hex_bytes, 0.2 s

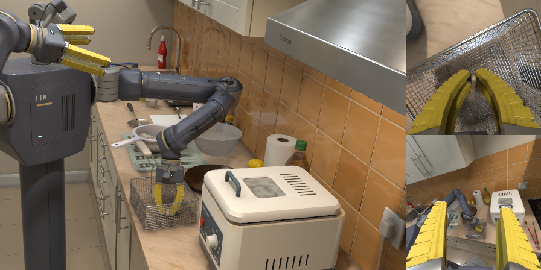R -230 274 1210, 78 22 59, 47 40 -78, 100. L -47 846 1451, 1 96 -29, -100 0 -4, 10. Camera 873, 3 36 93, 100 -8 0

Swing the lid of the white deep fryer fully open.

7BB8FC95A6E17A99626907F38038347FA7F6807B5C
